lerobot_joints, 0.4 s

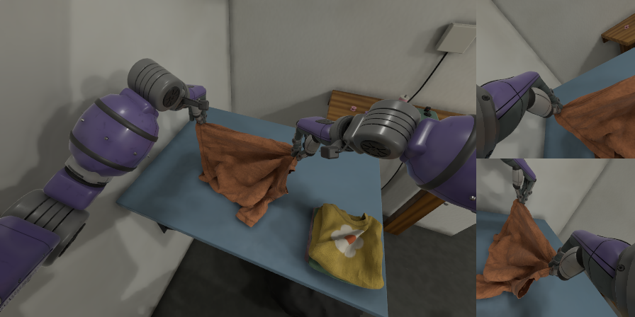R joints 88 50 -76 113 48 -51 45, 530 -85 165, 10 16 -98, 88 44 16, 0, tips 14 37 124, 21 48 125, 6 49 125, -13 47 122. L joints 61 30 -28 103 24 -80 28, 607 179 183, 17 -1 -98, -98 6 -17, 0, tips 14 -44 124, 21 -49 125, 4 -52 126, -13 -47 122. Torso joints 460. Base. Head 8 48. Camera 151 11 545, 66 9 -74, 14 -99 0
{"right_j1.pos": 87.8, "right_j2.pos": 50.0, "right_j3.pos": -75.8, "right_j4.pos": 112.9, "right_j5.pos": 47.6, "right_j6.pos": -51.2, "right_j7.pos": 44.6, "right_grip.pos": 0, "right_thumb_x.pos": 14.3, "right_thumb_y.pos": 37.2, "right_thumb_z.pos": 124.4, "right_index_x.pos": 21.4, "right_index_y.pos": 48.4, "right_index_z.pos": 125.1, "right_middle_x.pos": 5.6, "right_middle_y.pos": 48.6, "right_middle_z.pos": 125.0, "right_ring_x.pos": -12.8, "right_ring_y.pos": 47.0, "right_ring_z.pos": 121.6, "left_j1.pos": 61.4, "left_j2.pos": 29.6, "left_j3.pos": -27.9, "left_j4.pos": 102.6, "left_j5.pos": 23.8, "left_j6.pos": -79.7, "left_j7.pos": 28.0, "left_grip.pos": 0, "left_thumb_x.pos": 14.1, "left_thumb_y.pos": -44.0, "left_thumb_z.pos": 124.0, "left_index_x.pos": 21.5, "left_index_y.pos": -48.5, "left_index_z.pos": 125.1, "left_middle_x.pos": 3.9, "left_middle_y.pos": -51.5, "left_middle_z.pos": 126.4, "left_ring_x.pos": -12.6, "left_ring_y.pos": -46.7, "left_ring_z.pos": 121.8, "t1.pos": 459.9, "forward.pos": 0.0, "left.pos": 0.0, "turn_left.pos": 0.0, "pan.pos": 8.0, "tilt.pos": 47.9}

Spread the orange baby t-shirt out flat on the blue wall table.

{"right_j1.pos": 88.7, "right_j2.pos": 53.3, "right_j3.pos": -73.1, "right_j4.pos": 118.2, "right_j5.pos": 48.1, "right_j6.pos": -53.5, "right_j7.pos": 47.9, "right_grip.pos": 0, "right_thumb_x.pos": 21.1, "right_thumb_y.pos": 80.2, "right_thumb_z.pos": 98.2, "right_index_x.pos": 17.6, "right_index_y.pos": 21.8, "right_index_z.pos": 109.8, "right_middle_x.pos": 4.8, "right_middle_y.pos": 36.0, "right_middle_z.pos": 117.8, "right_ring_x.pos": -12.7, "right_ring_y.pos": 47.4, "right_ring_z.pos": 121.9, "left_j1.pos": 62.7, "left_j2.pos": 30.0, "left_j3.pos": -26.8, "left_j4.pos": 108.4, "left_j5.pos": 23.6, "left_j6.pos": -84.8, "left_j7.pos": 30.1, "left_grip.pos": 0, "left_thumb_x.pos": 21.2, "left_thumb_y.pos": -85.1, "left_thumb_z.pos": 97.9, "left_index_x.pos": 18.2, "left_index_y.pos": -24.4, "left_index_z.pos": 111.6, "left_middle_x.pos": 5.3, "left_middle_y.pos": -35.9, "left_middle_z.pos": 118.1, "left_ring_x.pos": -12.6, "left_ring_y.pos": -47.5, "left_ring_z.pos": 121.7, "t1.pos": 459.9, "forward.pos": 0.0, "left.pos": -0.1, "turn_left.pos": 0.0, "pan.pos": 8.0, "tilt.pos": 47.9}
